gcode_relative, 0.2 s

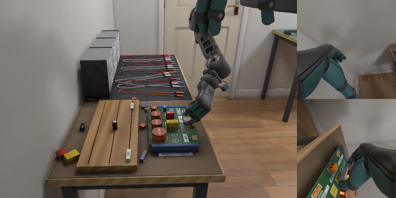R 272 -99 67, 63 -27 -73, 41 91 1, 27, tips 16 17 124, 15 73 125, 7 45 64, -10 43 57. L 448 243 459, 0 0 -100, -100 0 0, 96, tips 15 12 123, 21 -106 124, 4 -106 125, -13 -107 122. Base. Camera 702 497 514, -38 -81 -45, -90 43 -1

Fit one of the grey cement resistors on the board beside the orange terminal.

T1 G91 G1 X-0.1 Y0.2 Z-8.6 A0.0 B0.0 C0.0 S12.1
T1 M100 (thumb) -0.9 2.9 -0.5
T1 M100 (index) 0.0 -2.8 -0.1
